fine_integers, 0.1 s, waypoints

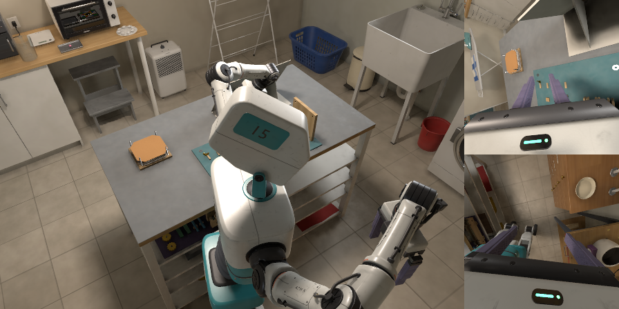R 359 -254 1239, 0 0 -100, 0 -100 0, 128. L 111 675 1069, -64 12 -76, 76 28 -59, 40. Base. Camera -102 -650 2132, 10 69 -72, 98 -18 -4
35918,-25395,123856,31411,-18,23,12800,11132,67457,106937,-15328,-19534,4251,3962,0,0,0

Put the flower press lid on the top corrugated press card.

35919,-25475,123873,31419,-20,11,12800,17377,67102,107646,-15685,-20318,3239,3962,-3,-1,1
